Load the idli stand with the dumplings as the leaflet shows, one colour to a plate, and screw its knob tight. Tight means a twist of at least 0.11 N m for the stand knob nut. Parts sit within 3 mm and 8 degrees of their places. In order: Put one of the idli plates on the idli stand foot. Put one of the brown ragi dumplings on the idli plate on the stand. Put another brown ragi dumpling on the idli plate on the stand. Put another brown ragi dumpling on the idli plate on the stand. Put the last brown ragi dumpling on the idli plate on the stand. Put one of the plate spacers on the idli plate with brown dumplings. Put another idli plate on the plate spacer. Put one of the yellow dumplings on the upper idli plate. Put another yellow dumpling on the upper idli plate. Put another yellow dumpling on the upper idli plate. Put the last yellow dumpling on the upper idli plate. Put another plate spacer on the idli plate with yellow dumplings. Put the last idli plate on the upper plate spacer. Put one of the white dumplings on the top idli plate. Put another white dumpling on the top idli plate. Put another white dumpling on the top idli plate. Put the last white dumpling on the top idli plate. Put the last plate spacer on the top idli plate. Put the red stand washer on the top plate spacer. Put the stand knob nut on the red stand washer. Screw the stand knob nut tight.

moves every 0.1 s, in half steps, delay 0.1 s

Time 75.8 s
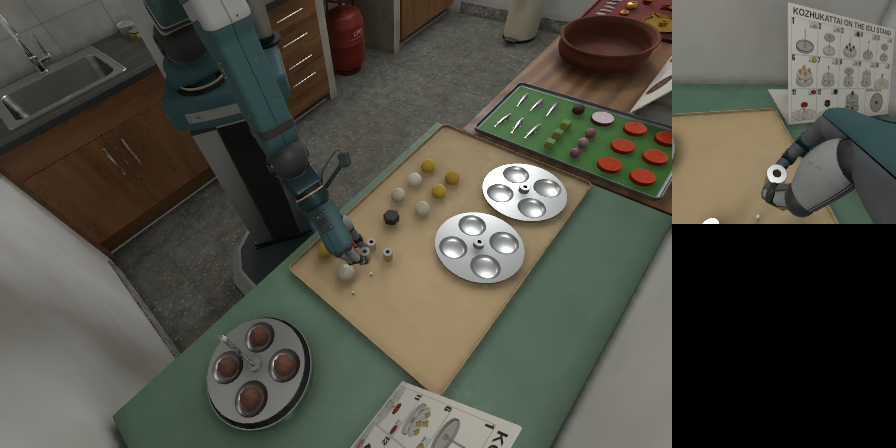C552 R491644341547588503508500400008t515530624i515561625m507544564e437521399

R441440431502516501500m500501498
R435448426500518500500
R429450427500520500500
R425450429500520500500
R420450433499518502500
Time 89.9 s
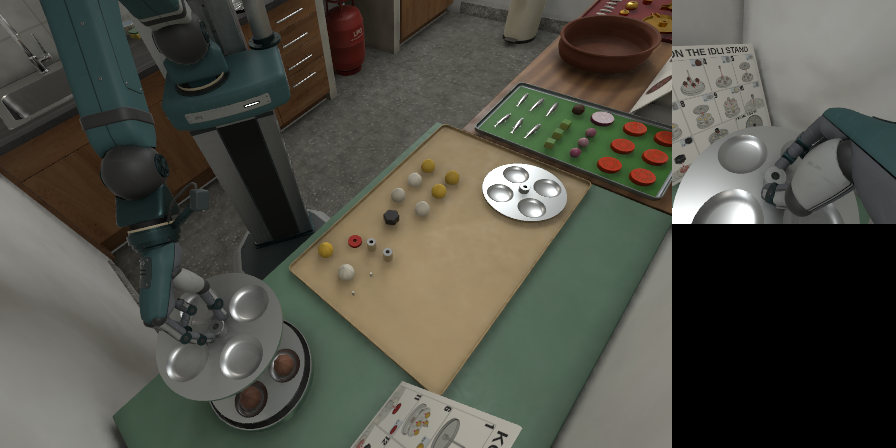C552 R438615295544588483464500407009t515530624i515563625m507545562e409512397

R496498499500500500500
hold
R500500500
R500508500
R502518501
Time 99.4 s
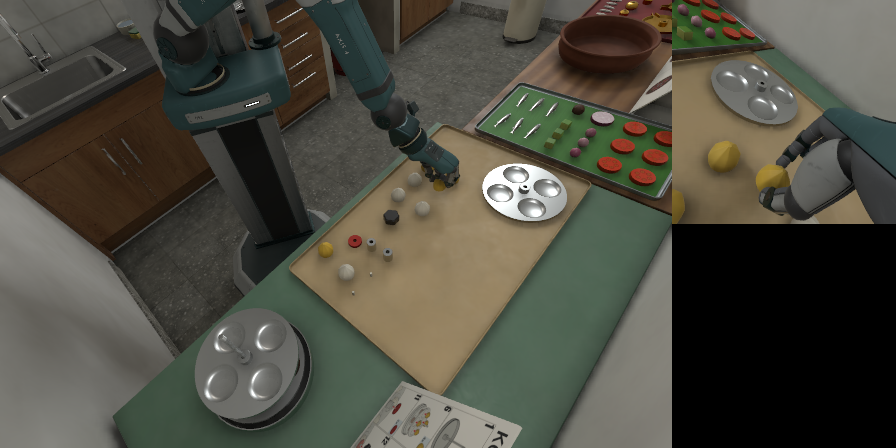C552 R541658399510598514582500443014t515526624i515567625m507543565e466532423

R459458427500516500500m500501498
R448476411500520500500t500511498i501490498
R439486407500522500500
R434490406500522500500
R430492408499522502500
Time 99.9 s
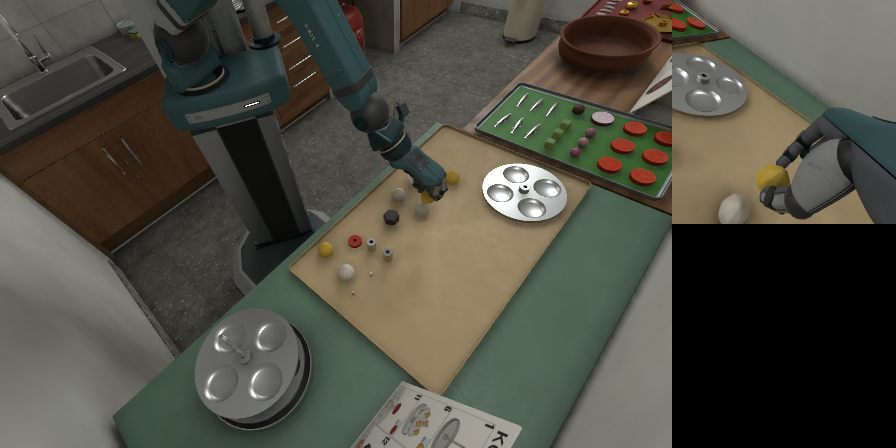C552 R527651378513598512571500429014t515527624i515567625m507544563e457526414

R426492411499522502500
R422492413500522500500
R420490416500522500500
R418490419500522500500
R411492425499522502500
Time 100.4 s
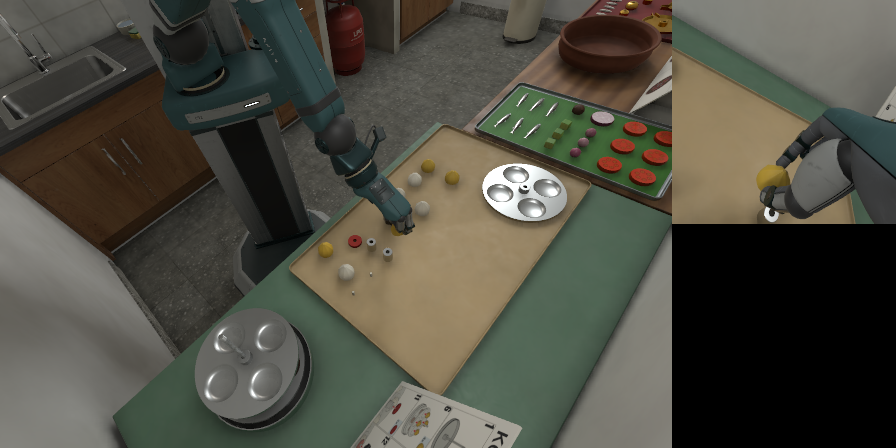C552 R508649356515598510555500416013t515527624i515566625m507544563e447523405

R409492428499522502500
R407490431500522500500
R404490434500522500500
R401490439500522500500
R396490443500522500500
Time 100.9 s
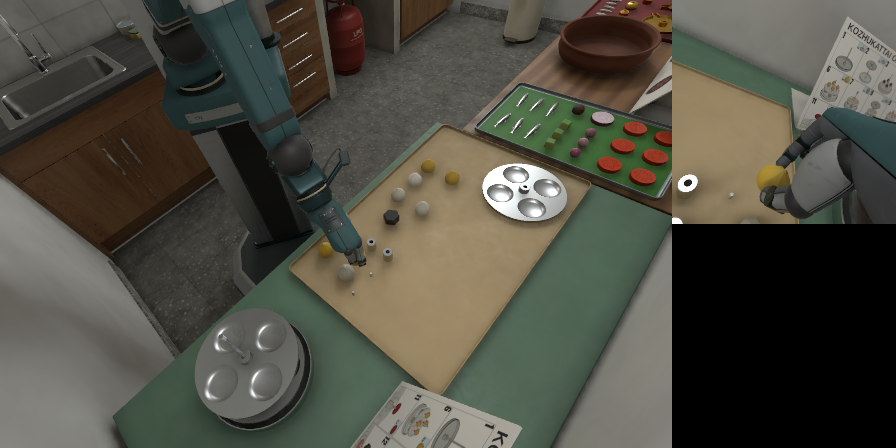C552 R484646339517598506537500407013t515527624i515566625m507544563e435520399

R395492447500522500500
R394492452500522500500
R391490457500524500500
R390490461500524500500
R387490466500524503500
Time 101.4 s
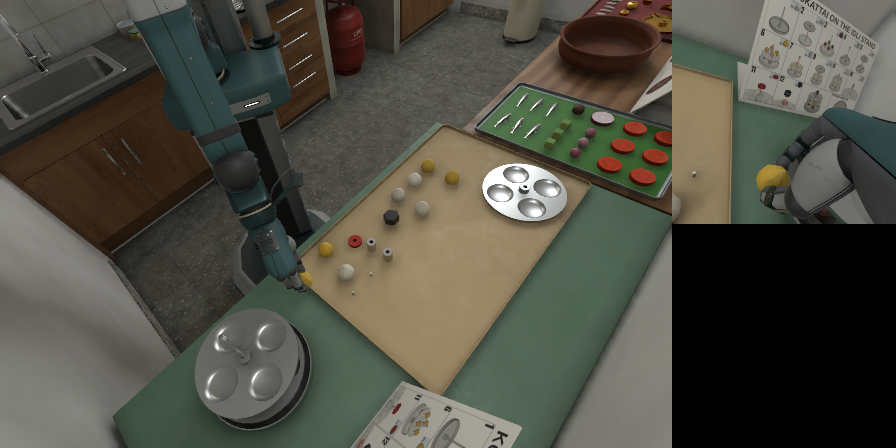C552 R457644327518598503516500401013t515527624i515566625m507544563e422517395

R387490469500522503500
R392490462499522502500
R403492450500522500500
R430496426500518500500
R459498402500510500500
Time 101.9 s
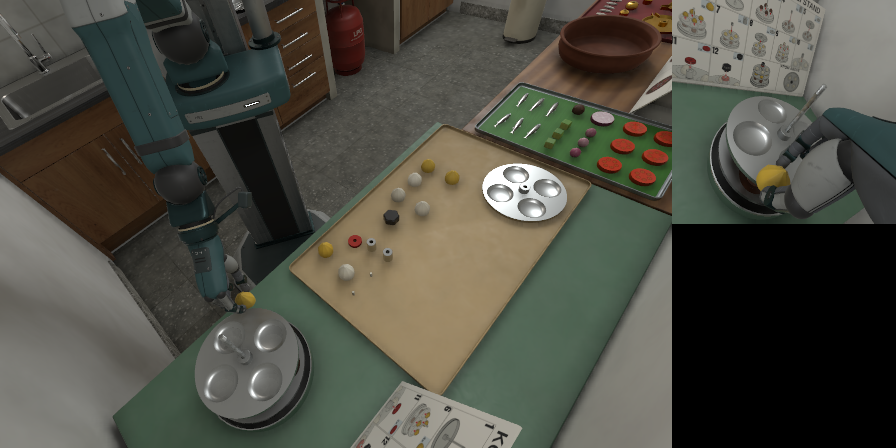C552 R433642315518598500496500400013t515527624i515566625m507544563e411517392

R477500391499506502500
R484500388499506502500
R485504396
R486512409500504500500
R492522443
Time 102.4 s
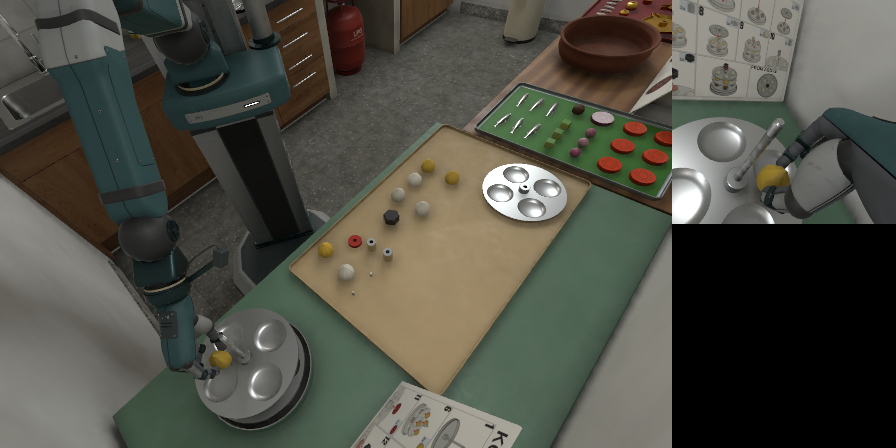C552 R428643288517599500491501400013t515527624i515566625m507544563e409530380

R496528475497502500500
R497520493
hold
hold
hold
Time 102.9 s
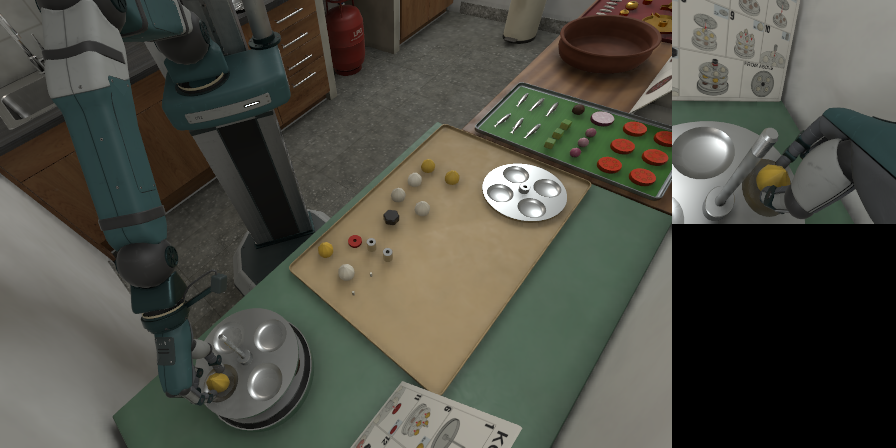C552 R428647284517598498491500400013t515527624i515566625m507544563e409535377

R502504501500500500500
R503508502
R502508501
R499506502
hold
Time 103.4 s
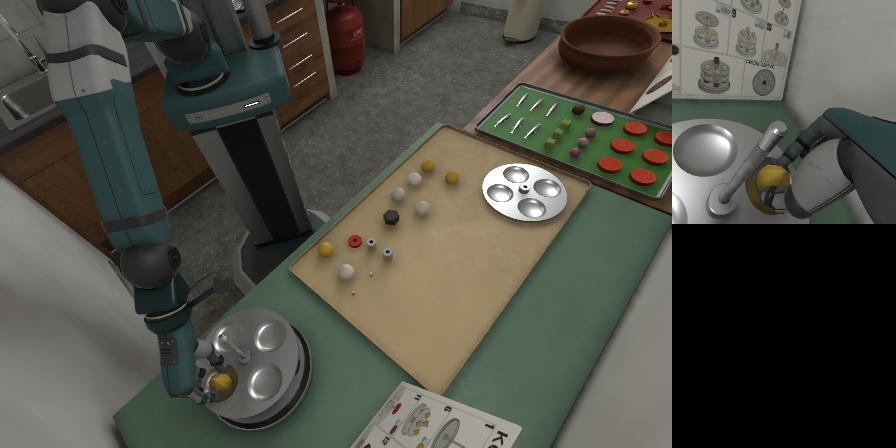C552 R428648284517598499491500400013t515527624i515566625m507544563e409536377

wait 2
Rt501505499i501495499
Rt501500500i500499500
Rt500498500i500502500
Rt500496500i500504500
Rt500493500i500507500m500499503
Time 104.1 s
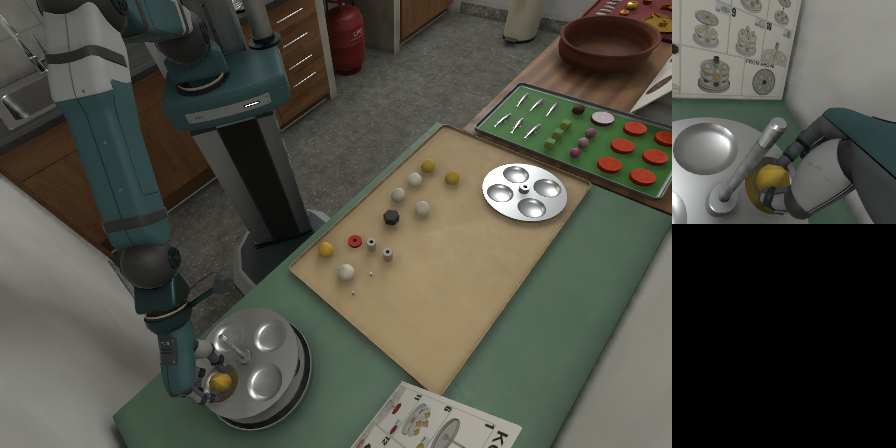C552 R428649284517598498491500400017t515525625i515568626m507544563e409536377

Rm500500506
Rt500497500i500503500m500499507
Rm499500506
Rm499500505
hold
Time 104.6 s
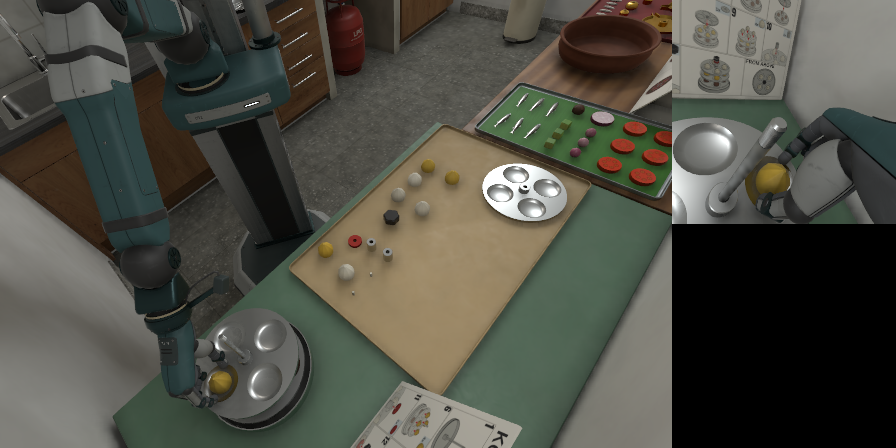C552 R428649284517598499491500400025t515519625i515574626m506543571e409536377

R500496500m500500502
R500488500
R500482500m500500501
R502482501
R500486500
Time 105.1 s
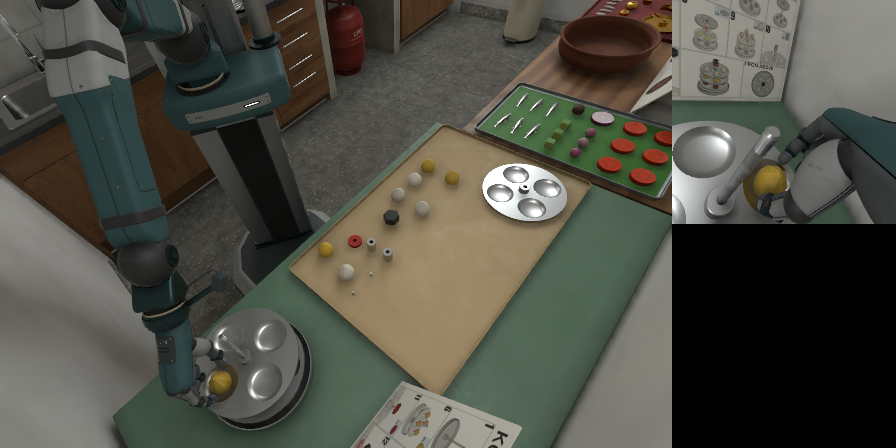C552 R428646285517598499491500400025t515519625i515575626m506543574e409534378

hold
hold
hold
R500484500t500506500i500494500
R502470504
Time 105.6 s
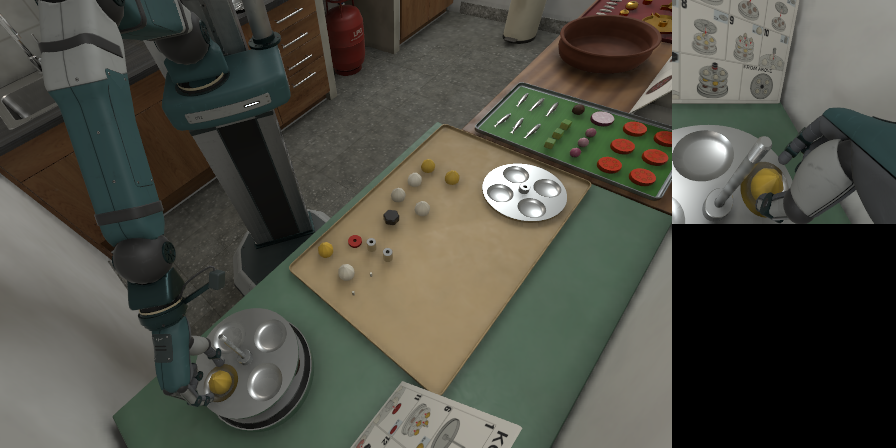C552 R428645284517598499491500400024t515520625i515574626m506543574e409533379

R501470526500496503500t500505500i500494500
R501482550501490506500t500503499i500495499
R501504567501486508500t500507498i501492498m500500498
R501526574500486510500t500501500i500499500m500501500
R500540566501486508500m500500501
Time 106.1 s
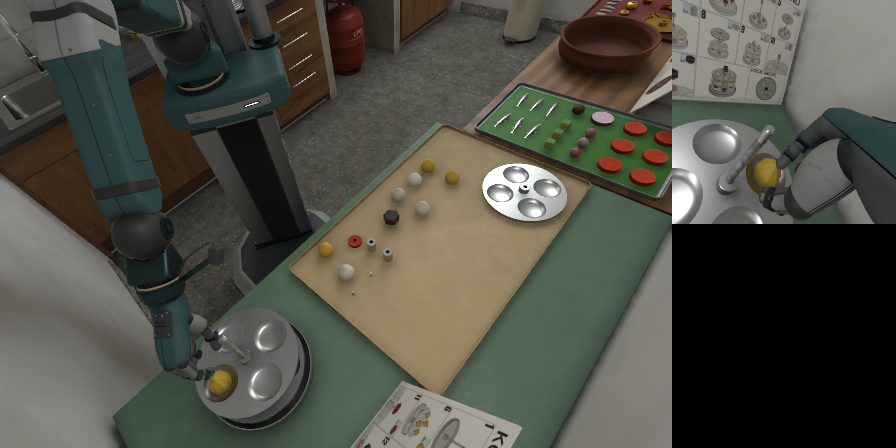C552 R428641295513599500498500400010t515529623i516564625m506543573e409525384

R500540552501490506500i499503501
R501536530500494503500
R500530510
R498518499
R496506495
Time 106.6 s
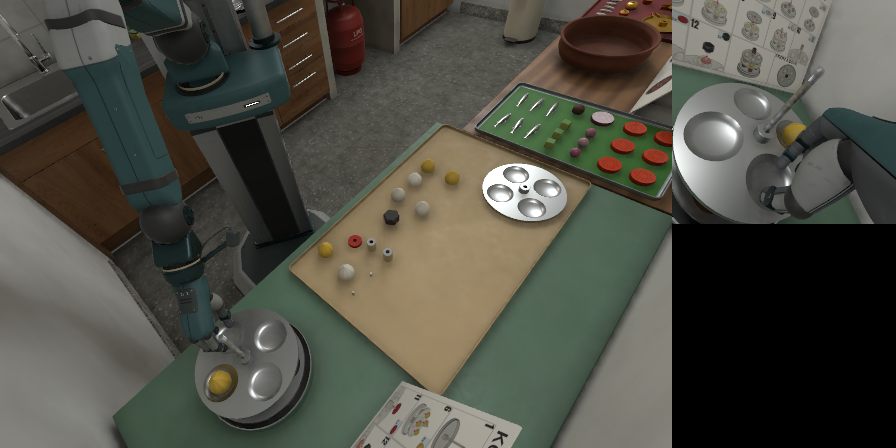C552 R428650304509600500504500400014t515527624i515567626m506543574e410526383

R493500495500502500500
R495500494
R494500491
R493500490500502500500
R490500486
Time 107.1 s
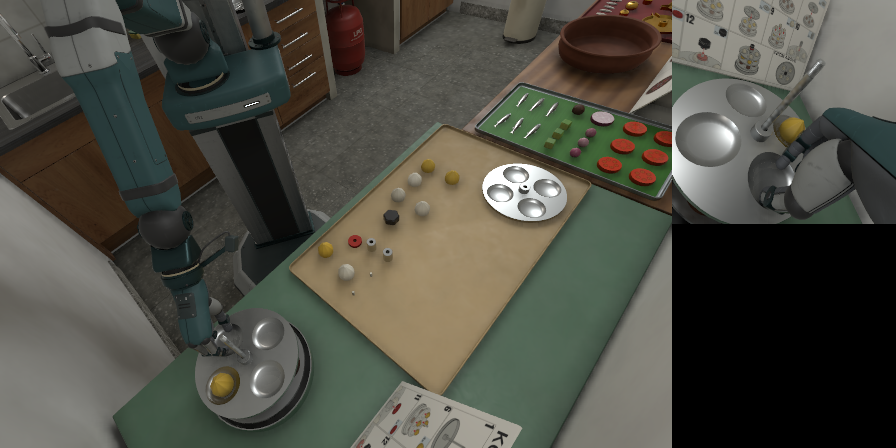C552 R426650303509600500503500400014t515527624i515567626m506543574e409527382

R490500483500502500500
R491500479500502500500i500501499
R491500474500502500500
R493500475i500501500
R495500479500502500500
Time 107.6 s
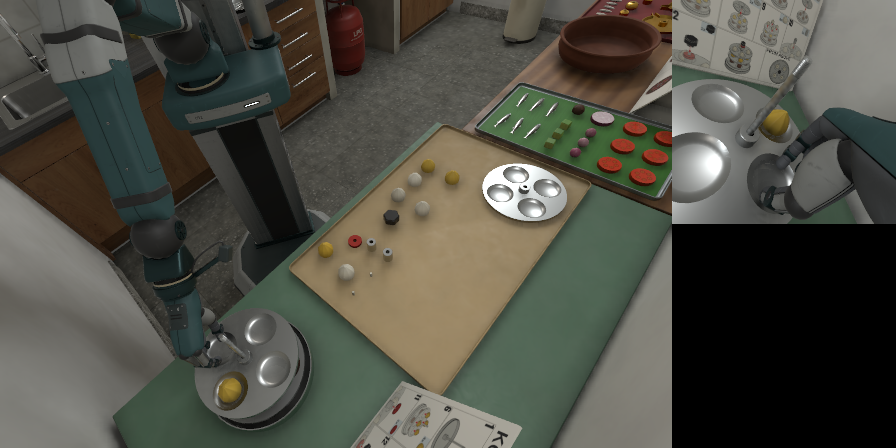C552 R424650297509600500501500400014t515526624i515567625m506543574e408530380

R497500483
R498500489
R499500492
R500500493
R501500496
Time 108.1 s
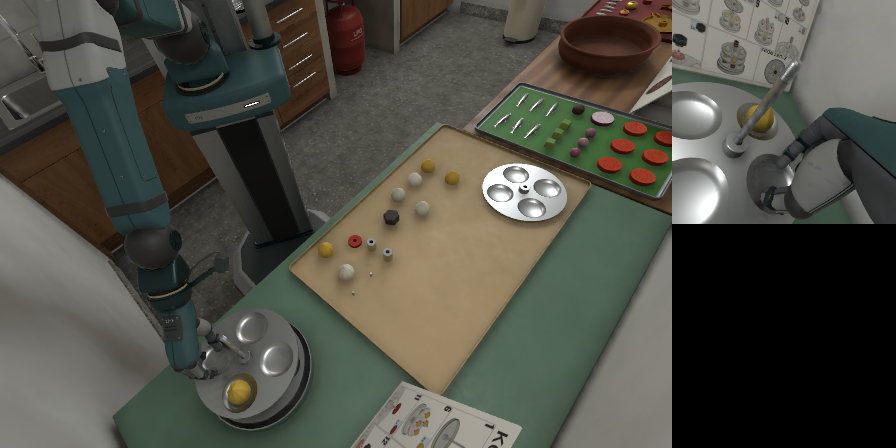C552 R424650294509600500501500400014t515526624i515567625m506543574e408531379

R501500496
hold
Ri499500500
hold
hold
R500482503t500488500i500513500
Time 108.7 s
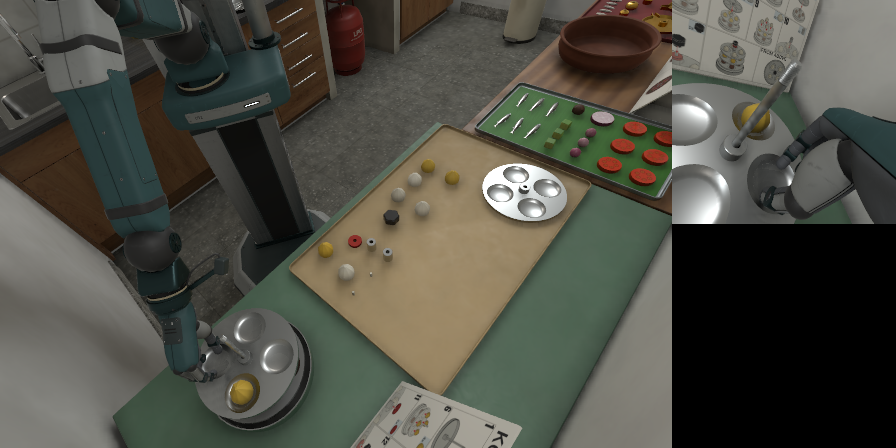C552 R424650293509600500501500400014t515526624i515567625m506543574e408532379

R505464511500498500500i500516500
R518454537500496500500i500510500
R531454566500492500500i500502500
R542462586501492498500
R548474595501494496500
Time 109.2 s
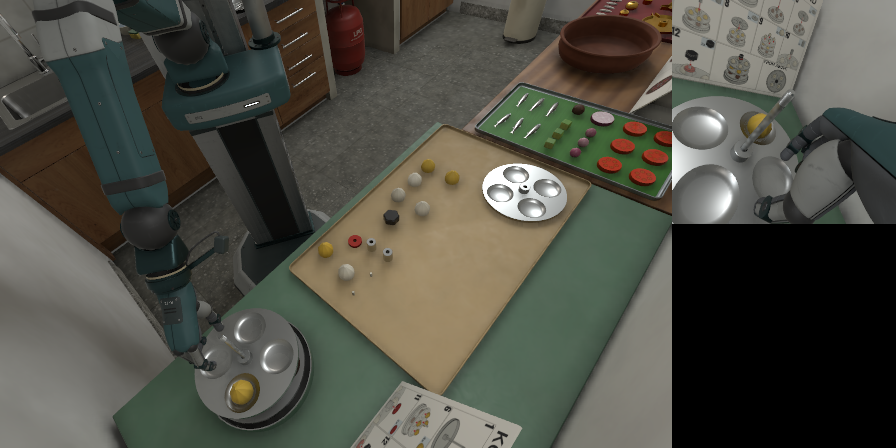C552 R428641303509600500504499400032t515515624i515580625m506543574e410520389

R555496596500498490500i500499500
R561516593497502483500
R564532590498506479500
R563540587497510476500
R561544587499510474500
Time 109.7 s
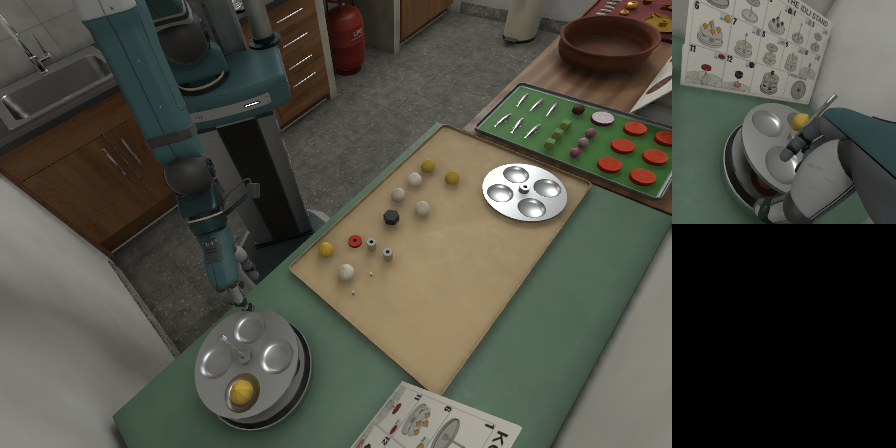C552 R443643327521598497503497400032t515514624i515579625m506543574e417515395

R558544591500510473500
R553546594501510471500
R547546592501510471500
R541544591501508471500
R534540586503506472500
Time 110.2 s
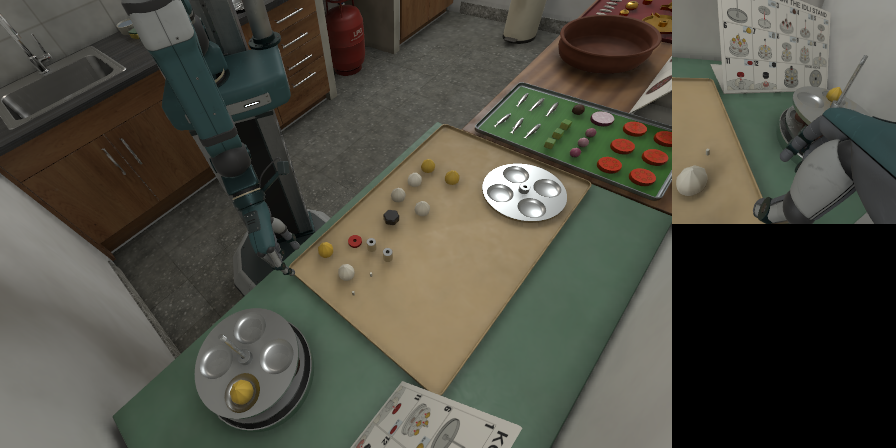C552 R457654350545589494493497400032t515514624i515579625m506543574e429524391

R524532569503506478500
R516522546503504485500
R508512523
R504504508500500497500
hold
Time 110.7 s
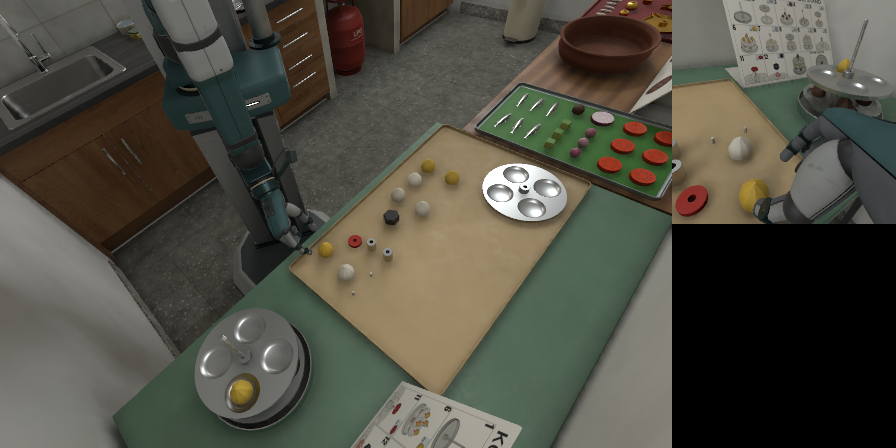C552 R462660363557582494489500401032t515514624i515579625m506543574e436531389

R502500501
R502502501
R507510500500498500500
R513520499
R520532497500496500500
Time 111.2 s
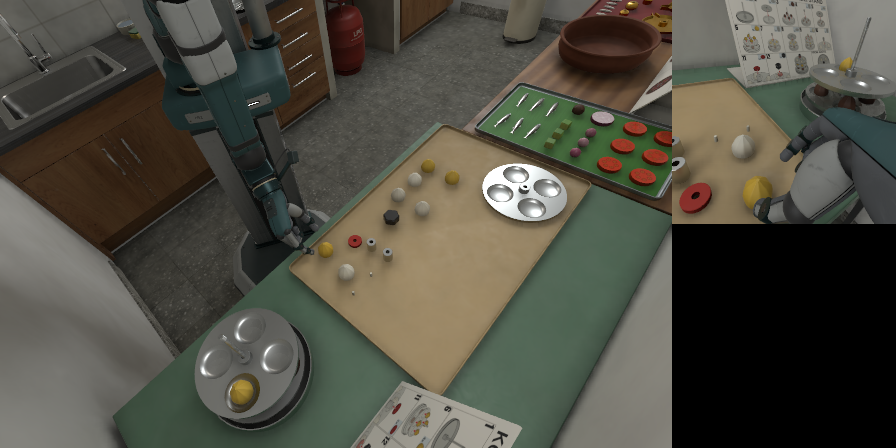C552 R463662363557582494490500401032t515514624i515579625m506543574e438534388

R522538496500496500500
R520534500500496500500
R514524500500496500500
R507512500
R503504500
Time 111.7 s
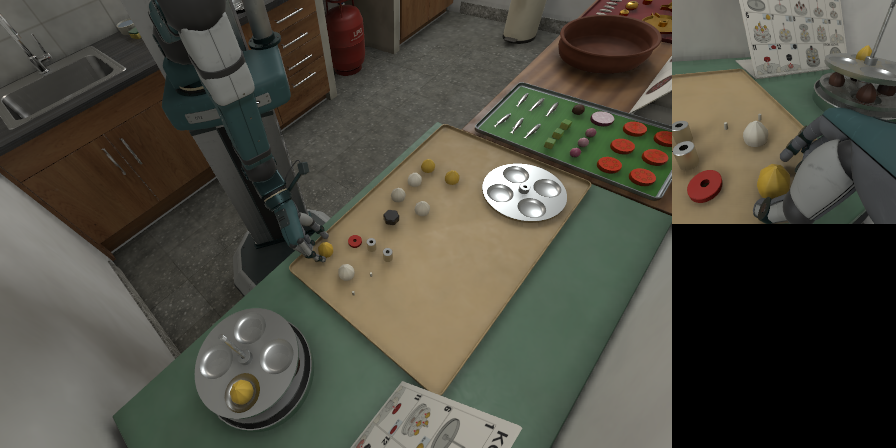C552 R468670363557582496493500400032t515514624i515579625m506543574e442541386

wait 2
Rt500505500i500495500
hold
Rt500505500i500495500
Rt500504500i500494500
Rt500504500i500494500
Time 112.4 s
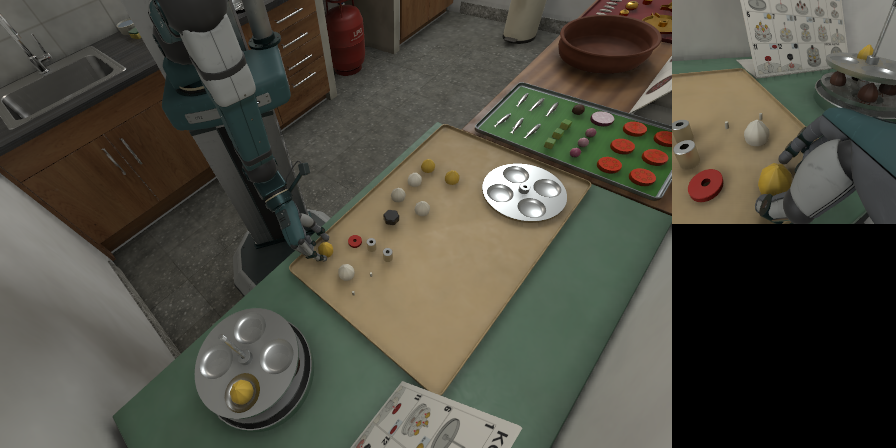C552 R468670363557582496493500400024t515519624i515574626m506543574e442541386

Rt500504500i500494500
Rt500504500i500494500
Rt500502499i500496499
Rt500506499i501493498m500500498
Rt500510498i501490497m500500497
Rt500511498m500500497
